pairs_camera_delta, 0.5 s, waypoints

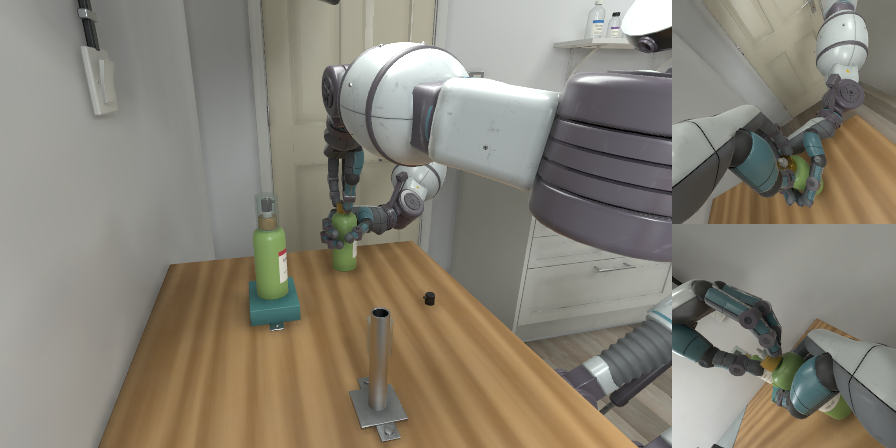R 15 27 813, -19 39 -90, -98 -2 19, 6, tips 21 44 151, 30 75 152, 6 66 152. L 18 -50 823, 0 94 34, 24 33 -91, 22, tips 22 -36 153, 34 -78 155, 9 -79 154. Camera 390, -1 -94 -34

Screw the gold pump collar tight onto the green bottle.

R: position x=+0 y=+2 z=+1 rotation rx=-0.3 ry=-0.1 rz=-0.2 grip=-6 thumb thumb_x=+1 thumb_y=+22 thumb_z=-8 index index_x=-1 index_y=-12 index_z=-4 middle middle_x=+0 middle_y=-5 middle_z=-1 | L: position x=+0 y=+0 z=+1 rotation rx=+0.6 ry=+20.3 rz=+7.0 grip=+2 thumb thumb_x=+0 thumb_y=+1 thumb_z=+0 index index_x=+0 index_y=-1 index_z=+0 middle middle_x=+0 middle_y=-1 middle_z=+0
